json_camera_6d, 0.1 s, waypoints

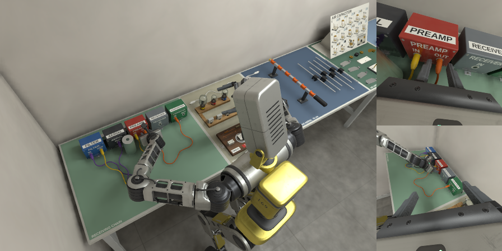R 160 -117 1174, -89 25 39, -14 -95 29, 110. L -233 42 1377, -41 -19 89, 87 -39 31, 37. Base. Camera 1156, 1 -61 -79
{"right": {"position": [0.160, -0.117, 1.174], "rotation": [-0.442, -0.201, -0.874, -0.141, -0.947, 0.289], "gripper": 0.110}, "left": {"position": [-0.233, 0.042, 1.377], "rotation": [-0.286, -0.901, -0.324, 0.867, -0.388, 0.312], "gripper": 0.037}, "base": [0.000, 0.000, 0.000]}

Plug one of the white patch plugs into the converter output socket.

{"right": {"position": [0.161, -0.118, 1.174], "rotation": [-0.442, -0.201, -0.874, -0.142, -0.947, 0.289], "gripper": 0.110}, "left": {"position": [-0.232, 0.042, 1.374], "rotation": [-0.282, -0.900, -0.332, 0.866, -0.387, 0.315], "gripper": 0.038}, "base": [0.000, 0.000, 0.001]}
